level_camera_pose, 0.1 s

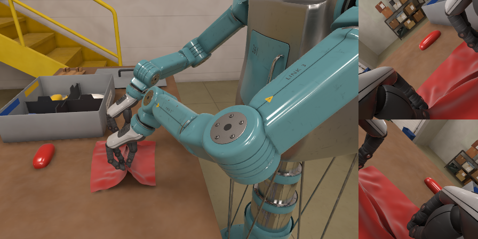R -193 446 714, 1 100 -5, -95 0 -32, 0, tips 14 44 123, 22 49 125, 4 50 124. L -155 448 562, -1 100 5, 99 1 12, 0, tips 14 -37 125, 19 -50 126, 4 -49 125. Base. Camera 510, 0 48 88, 100 0 0
R452611429501600495405500468000t500500500i500500500m500500500 L461612390499600505599501512000t500500500i500500500m500500500 B500500500

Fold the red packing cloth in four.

R451610428501600496405500469032t502476502i499523502m499522502 L462613388499600505599500513000t503478492i500515494m500504498
